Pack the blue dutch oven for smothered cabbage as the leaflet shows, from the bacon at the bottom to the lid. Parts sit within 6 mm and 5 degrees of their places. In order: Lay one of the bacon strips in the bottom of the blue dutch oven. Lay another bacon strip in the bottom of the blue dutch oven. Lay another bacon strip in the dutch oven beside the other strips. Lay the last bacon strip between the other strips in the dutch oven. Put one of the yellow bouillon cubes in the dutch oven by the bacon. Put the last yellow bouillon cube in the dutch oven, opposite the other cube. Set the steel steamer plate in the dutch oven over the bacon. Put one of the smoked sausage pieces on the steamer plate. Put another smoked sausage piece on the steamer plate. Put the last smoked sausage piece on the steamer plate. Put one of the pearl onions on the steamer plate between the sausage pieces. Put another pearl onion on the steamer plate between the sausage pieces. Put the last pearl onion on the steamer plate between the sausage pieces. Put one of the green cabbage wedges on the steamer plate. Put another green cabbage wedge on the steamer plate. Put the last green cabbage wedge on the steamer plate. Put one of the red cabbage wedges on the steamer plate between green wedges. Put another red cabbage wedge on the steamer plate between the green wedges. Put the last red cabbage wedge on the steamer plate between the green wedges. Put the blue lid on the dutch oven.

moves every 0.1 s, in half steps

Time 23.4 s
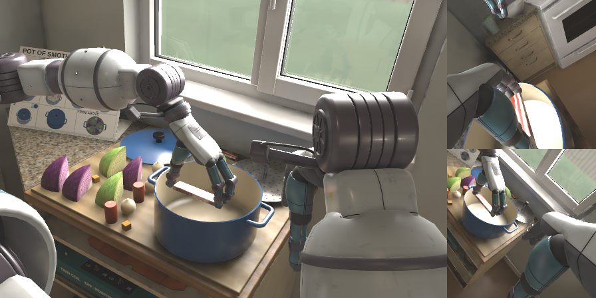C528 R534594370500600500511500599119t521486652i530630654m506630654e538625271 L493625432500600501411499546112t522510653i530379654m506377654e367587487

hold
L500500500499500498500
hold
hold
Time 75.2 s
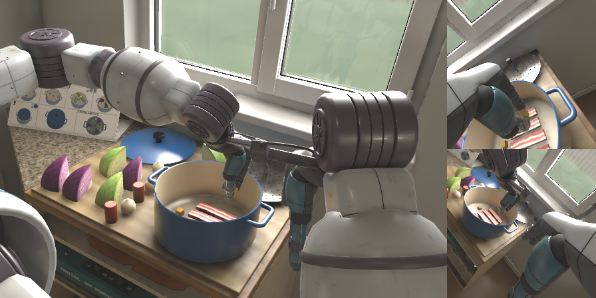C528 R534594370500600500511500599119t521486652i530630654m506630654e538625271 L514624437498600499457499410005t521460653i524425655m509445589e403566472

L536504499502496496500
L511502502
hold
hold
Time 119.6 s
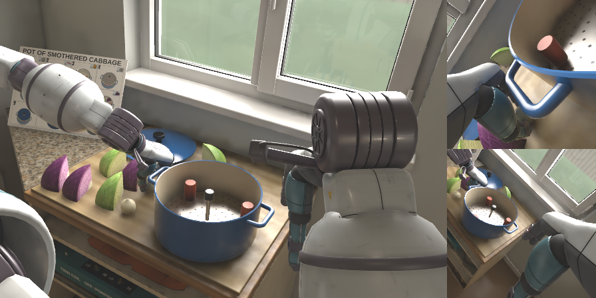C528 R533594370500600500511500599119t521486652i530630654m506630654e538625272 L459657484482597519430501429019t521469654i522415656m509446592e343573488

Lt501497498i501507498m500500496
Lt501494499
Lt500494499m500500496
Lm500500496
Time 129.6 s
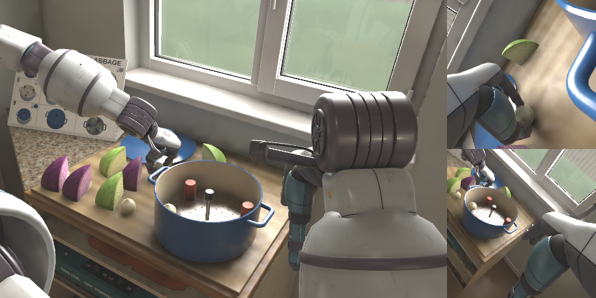C528 R533594370500600500511500599119t521486652i530630654m506630654e538625272 L461657508475594524430500429018t521470653i523417655m509446584e349559486

L505476497500504500500
L515450487502512499500
L531426474502524499500e498458489
L548410460500536500500e500444486
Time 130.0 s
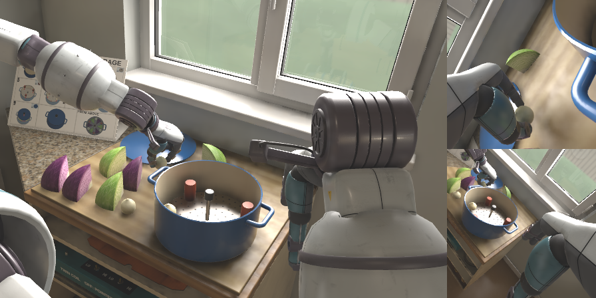C528 R533594370500600500511500599119t521486652i530630654m506630654e538625272 L464648505478594527424501435018t521470653i523417655m509446584e348554485

L561406448498546501500e503450486
L571410441498552501500e508458487
L576416438499556498500e515464487
L581424437499560498500e518466488
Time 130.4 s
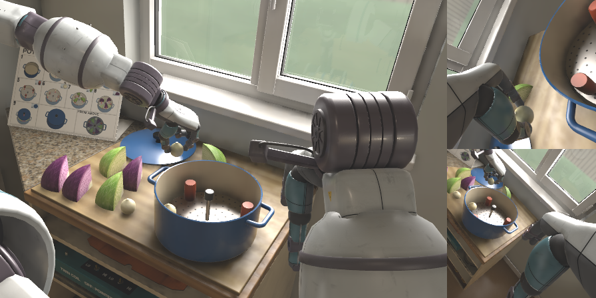C528 R533594370500600500511500599119t521486652i530630654m506630654e538625272 L478630494487593533406500465018t521470653i523416655m509446584e350544482

L583432433499564498500e529478490
L586444431499566498500e534490493
L589458431497566499500e545508498
L589476431497566499500e556530503
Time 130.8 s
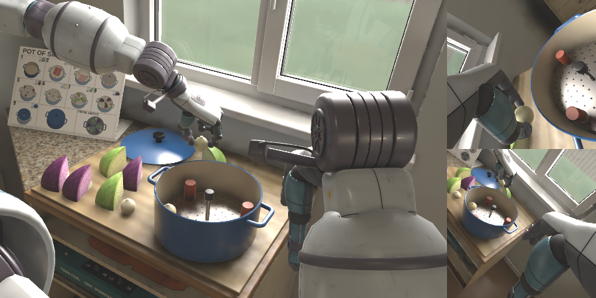C528 R533594370500600500511500599119t521486652i530630654m506630654e538625272 L496618480503593536400499509018t521470653i523416655m509446584e358541481

L588492434497566499500e565550506
L575514443499558498500e559560508
L553532461498540497500e545558508
L528536481498522497500
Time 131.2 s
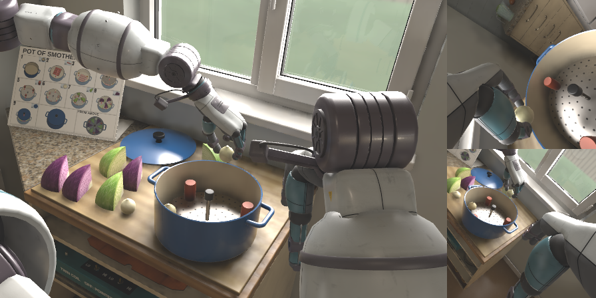C528 R534594370500600500511500599119t521486652i530630654m506630654e538625272 L511619469516594532411500546018t521470653i523416655m509446584e369551482

L510520493
hold
hold
hold
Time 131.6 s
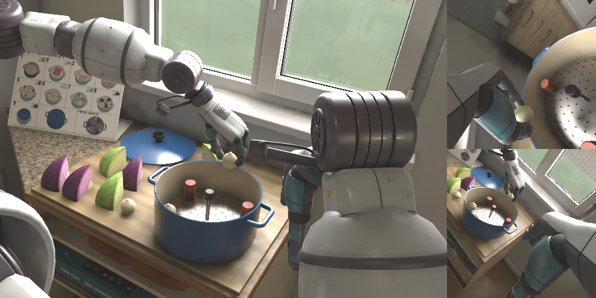C528 R533594370500600500511500599119t521486652i530630654m506630654e538625272 L513622468518594530413501550018t521470653i523416655m509446584e370554482

L498520501
L499540503499500503500
L498562504e508526504
L501570502e508528504
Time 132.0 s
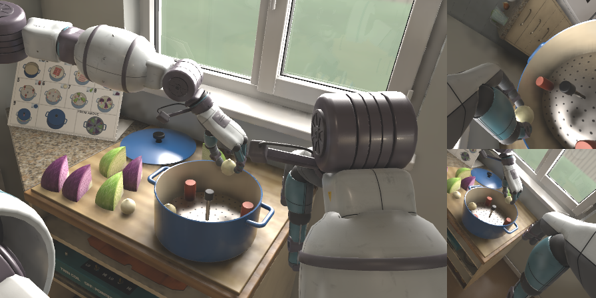C528 R533594370500600500511500599119t521486652i530630654m506630654e538625272 L512629468517594530413500550018t521470653i523416655m509446584e371557483

L500578500e508530504
L499578498
L500568500
L500554500
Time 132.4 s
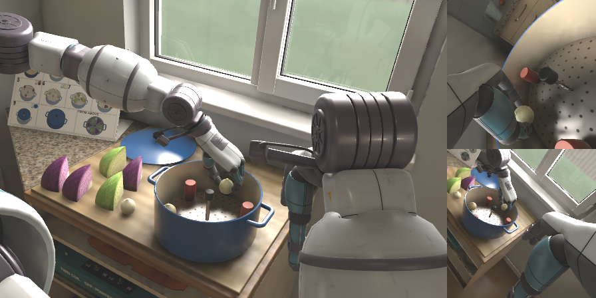C528 R533594370500600500511500599119t521486652i530630654m506630654e538625272 L512644468517594530413500550018t521470653i523416655m509446584e373564484

L500538500
L499526498t501496499i500504499e503508501
Lt500499500i500501500
L500502500t500501500i500499500
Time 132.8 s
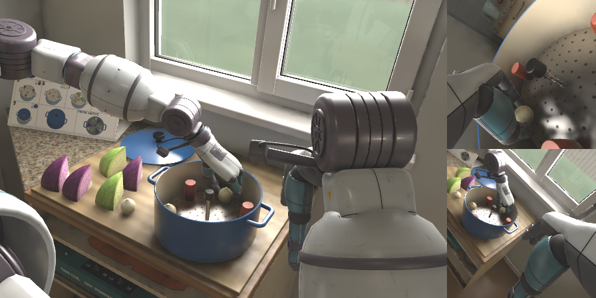C528 R533594370500600500511500599119t521486652i530630654m506630654e538625272 L512650468517594530413500550019t521470653i523416655m509446584e374567484

L500500500500498500500
Lt500501500i500499500
Lt500501500i500499500
L500502500t500503500i500497500
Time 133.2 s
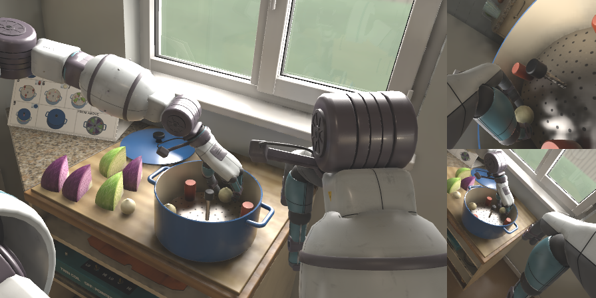C528 R533594370500600500511500599119t521486652i530630654m506630654e538625272 L512650468517594530413500549021t521472653i523414655m509446584e374567484

Lt500506500i499493500m500500503
Lm500500506
Lt500503500m500500507
Lm500500505
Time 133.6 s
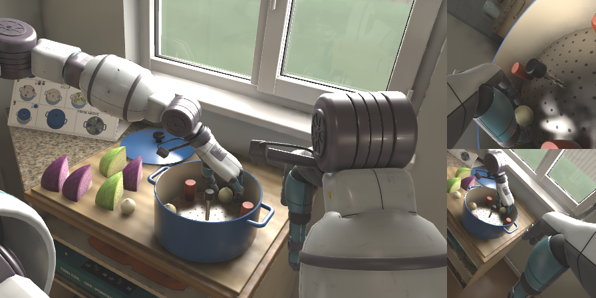C528 R533594370500600500511500599119t521486652i530630654m506630654e538625272 L512650468517594530413500549029t521477653i522408655m509446589e374567484

Lm500500503
hold
hold
L500476500m500499501
L498448501t500501500i499499500
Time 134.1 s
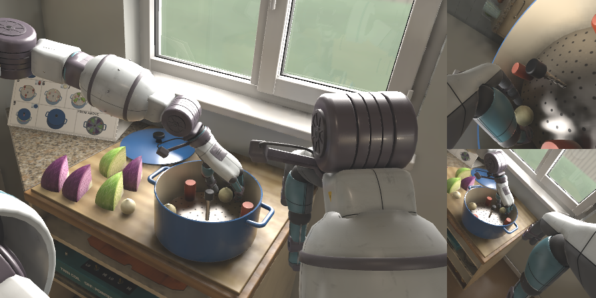C528 R533594370500600500511500599119t521486652i530630654m506630654e538625272 L512649468517594530413500549030t521477653i522407655m509446592e374566484

L496412501498498501500t500503500i499497500e485454496
L486392497497494502500e477440494
L466382497491484504500e461426493
L439398496486472507500e441430495
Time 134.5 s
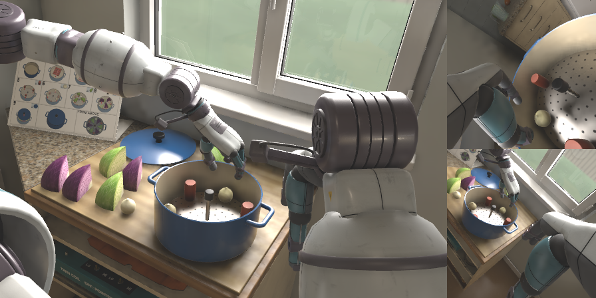C528 R533594370500600500511500599119t521486652i530630654m506630654e538626272 L509629468514595528410500545034t521480653i521405655m509445593e369555483

L411424498477460509500e422434496
L391454497472450509500e403444497
L377482497467446508500e391460497
L373496495466444504500e381476497
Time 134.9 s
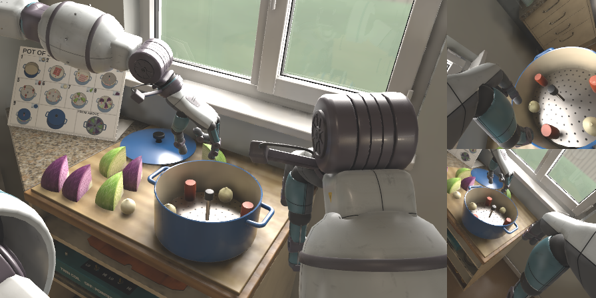C528 R533594370500600500511500599119t521486652i530630654m506630654e538626272 L492618466504599517402501519034t521480653i521405655m509445593e350544482

L371510496465444502500e373490495
L371520496466444499500e371504492
L374532497468444496500e367522490
L378544496469446494500e367536487
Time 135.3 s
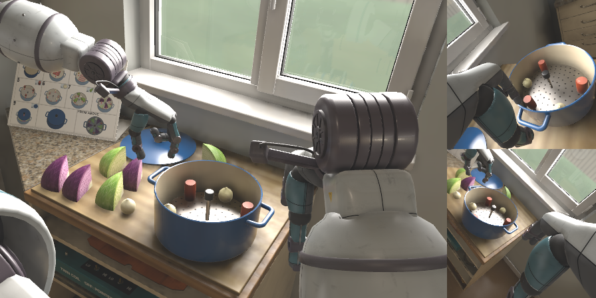C528 R533594370500600500511500599119t521486652i530630654m506630654e538626272 L462621465504600491403501474034t521480653i521405655m509445593e323544481

L395568495474456494500e386552489
L417582496480466492500e414562491
L452584497488478496500e451554500
L477568499494490499500
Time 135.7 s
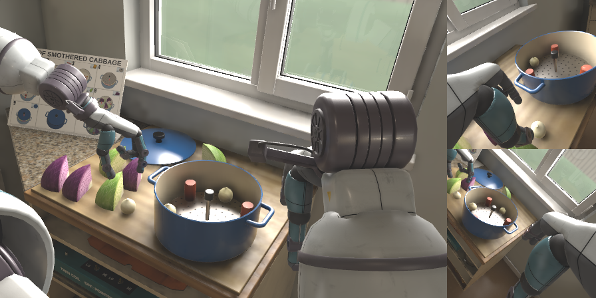C528 R533594370500600500511500599119t521486652i530630654m506630654e538626272 L445636463513597478413501450035t521480653i521405655m509445593e304555479

L497538499
L500512500
hold
L499500498
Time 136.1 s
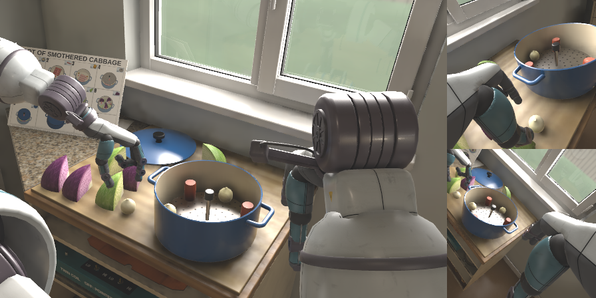C528 R533594370500600500511500599119t521486652i530630654m506630654e538625272 L445640463513597478414500450035t521480653i521405655m509445593e304558479

hold
L502510499
L505524494500498500500
L506542488
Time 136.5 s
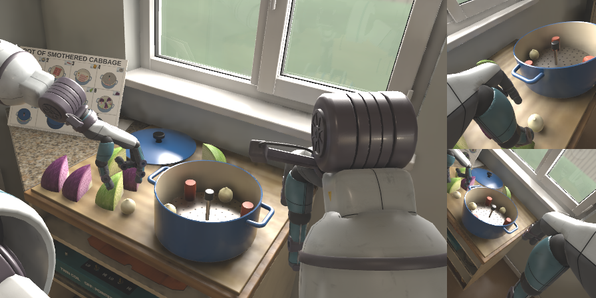C528 R533594370500600500511500599119t521486652i530630654m506630654e538625272 L445643463513597478414500449035t521480653i521405655m509445593e305560480

L507552485e522528511
L507554485e522528511
L506548488e517530510
L504538492e510528508
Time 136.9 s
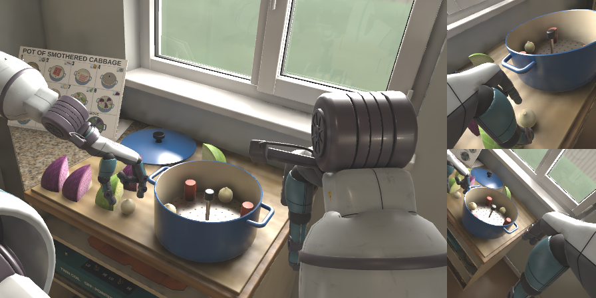C528 R533594370500600500511500599119t521486652i530630654m506630654e538625272 L446653460513597478414500449035t521480653i521405655m509445593e308565482

L504528495e509522506
L502520496e502512503
hold
hold
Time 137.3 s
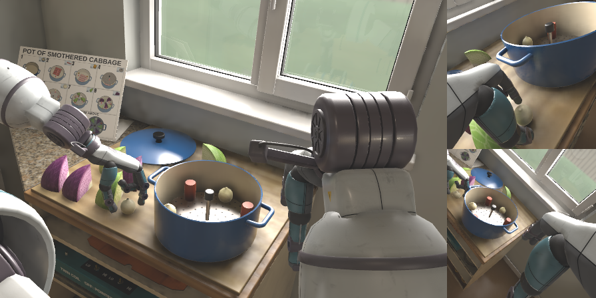C528 R533594370500600500511500599119t521486652i530630654m506630654e538626272 L447657459513597478414500449035t521480653i521405655m509445593e310568483

hold
Lt501496500i501505500
Lt500492500i501508500
Lt500489500i501511500
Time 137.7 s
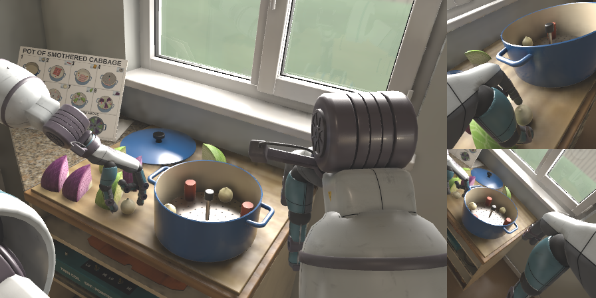C528 R533594370500600500511500599119t521486652i530630654m506630654e538625272 L447657459513597478414500449029t521476653i522409655m509445593e310568483

Lt500489500i501511500
Lt500491500i501506500
Lt500501500
Lt501498499i501506498m500500497
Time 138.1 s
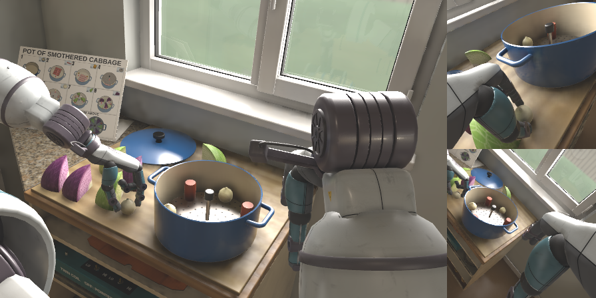C528 R533594370500600500511500599119t521486652i530630654m506630654e538625272 L447657459513597478414500449019t521470654i523415656m509445593e310568483

Lm500501496
Lt501493499i501507499m500501496
Lm500500496
Lm500500496
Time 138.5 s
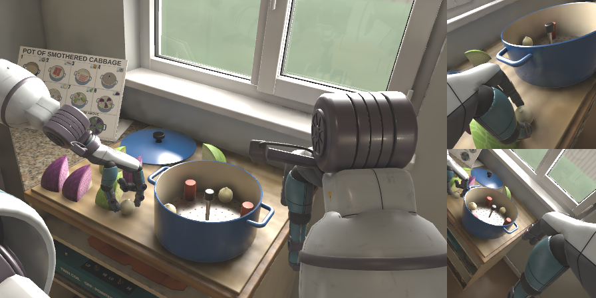C528 R533594370500600500511500599119t521486652i530630654m506630654e538625272 L447657459513597478414500449019t522471653i523417655m509446588e310568483

Lt500494499m500500496
hold
L500498500
L500486500
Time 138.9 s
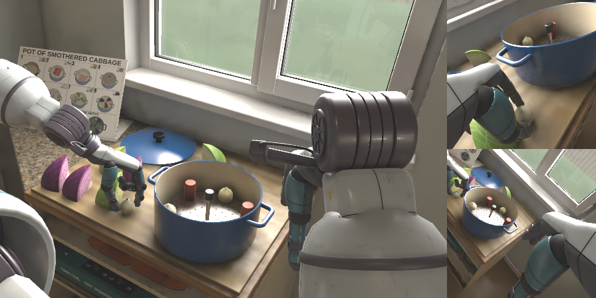C528 R533594370500600500511500599119t521486652i530630654m506630654e538625272 L447657459513597478414500449019t521471653i523417655m509446584e310568483

L502466499
L502438499t501494499m500499499e492458491
L501414497e486446487
L503394498e489436484
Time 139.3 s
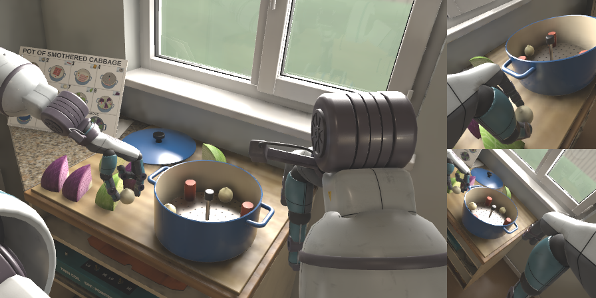C528 R533594370500600500511500599119t521486652i530630654m506630654e538625272 L447646459513597478414500449019t521471653i523417655m509445583e308561482

L513386494e499432484
L532394483e526432489
L557406473e554436497
L580436462e587448506
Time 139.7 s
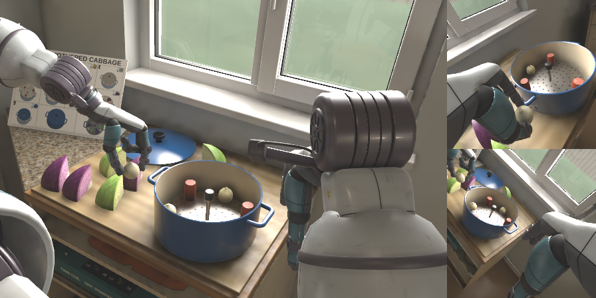C528 R533594370500600500511500599119t521486652i530630654m506630654e538625272 L451626456514597478414501449019t521471653i523417655m509445583e312548479

L597466455e610462512
L606492449e626476513
L609500447e629482508
L607506448e630492502
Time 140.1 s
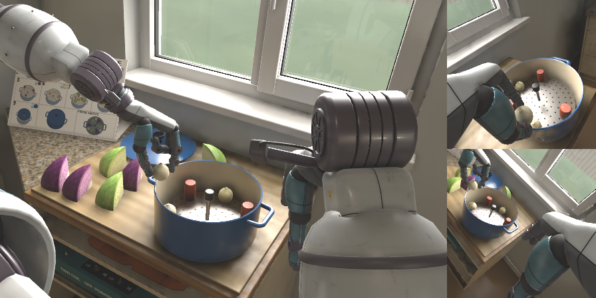C528 R533594370500600500511500599119t521486652i530630654m506630654e538625272 L474620446513597478414499449019t521471653i523417655m509445583e336542481

L607504448e626492496
L607504448e622496491
L606506446e622498484
L605506447e617504480
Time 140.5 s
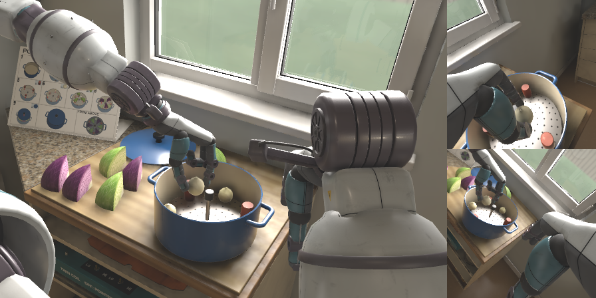C528 R533594370500600500511500599119t521486652i530630654m506630654e538625272 L495621435512597478414499449019t521471653i523417655m509445583e362540479

L601504452e609504476
L580504462e589508478
L557502473e561506482
L530502487
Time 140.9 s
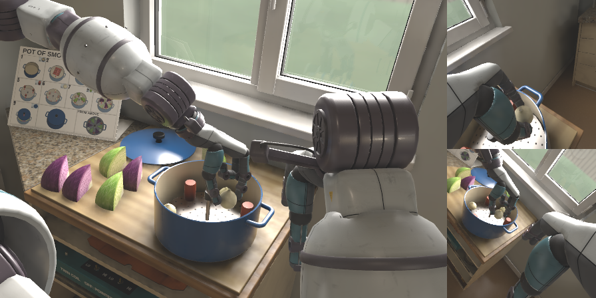C528 R534594370500600500511500599119t521486652i530630654m506630654e538625272 L512622426512597478414499449019t521471653i523417655m509445583e381541475

hold
hold
hold
hold
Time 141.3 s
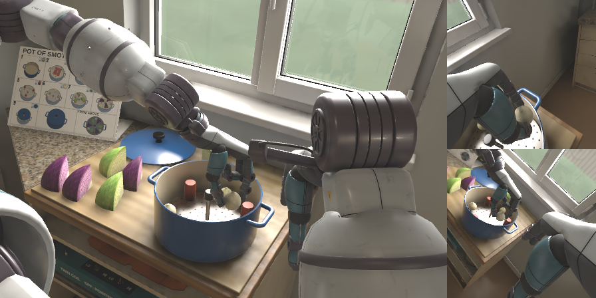C528 R533594370500600500511500599119t521486652i530630654m506630654e538625272 L513622426513597478414500449019t521471653i523417655m509445583e382541475

L501518502t502494499i500506499
L501538502
L499560503e513536508
L501570502e511536509
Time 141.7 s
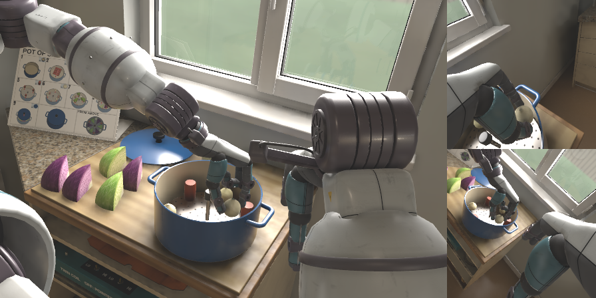C528 R533594370500600500511500599119t521486652i530630654m506630654e538626272 L514629426513597478414500449019t522471653i523417656m509445583e383546476

L501578502e512546511
L500576500e514550510
L500568500502500499500e513546508
L500554500e509536506
